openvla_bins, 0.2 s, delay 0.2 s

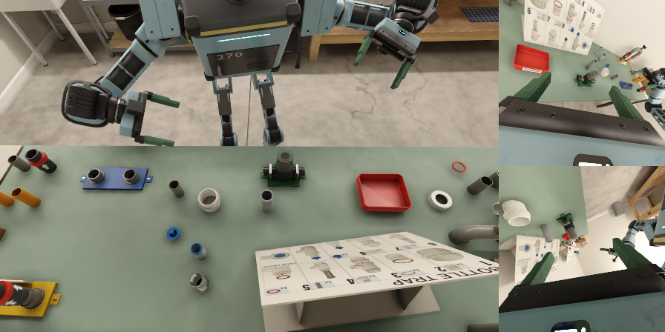R -210 -116 712, 90 17 41, 2 -94 35, 110. L 336 -246 689, -47 88 -1, -88 -47 -12, 110. Base. Camera 738, -5 -53 -85

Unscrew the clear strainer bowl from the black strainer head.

128 128 128 128 128 128 255 128 128 128 128 128 128 255 126 134 132
